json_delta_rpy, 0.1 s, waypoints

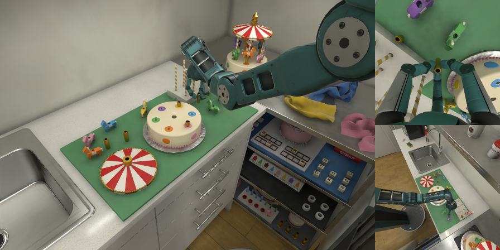R 583 -239 70, 0 0 -100, -27 96 0, 11, tips 0 -13 152, 13 8 152, -11 6 152. Base. Camera 30 408 654, 51 -55 -66, -71 -70 2

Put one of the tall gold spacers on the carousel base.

{"arm": {"position": {"x": -60.0, "y": 94.0, "z": 66.0}, "rotation": {"roll": 0.1, "pitch": 0.1, "yaw": 0.1}, "grip": 0.00, "thumb": {"thumb_x": 0.0, "thumb_y": 5.6, "thumb_z": -2.8}, "index": {"index_x": -6.4, "index_y": -3.7, "index_z": -3.4}, "middle": {"middle_x": 7.1, "middle_y": -4.5, "middle_z": -4.3}}}
